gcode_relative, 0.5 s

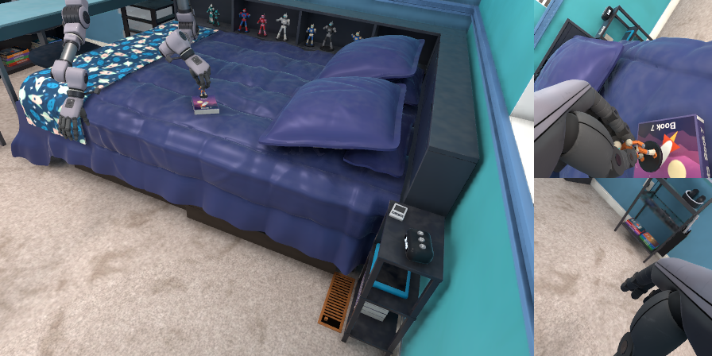R 618 -61 -26, 0 0 -100, 100 0 0, 96, tips 15 -12 123, 26 105 124, 5 106 125, -16 106 122, -40 102 103. L 347 413 110, -16 19 -97, -57 -82 -7, 4, tips 15 -36 123, 21 -54 126, 5 -56 125, -12 -43 56, -28 -40 50. Base. Camera 1813 810 810, -77 -3 -63, -10 99 7

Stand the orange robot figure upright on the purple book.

T2 G91 G1 X-7.2 Y0.4 Z-29.7 A0.3 B-0.4 C-1.0 S0.0
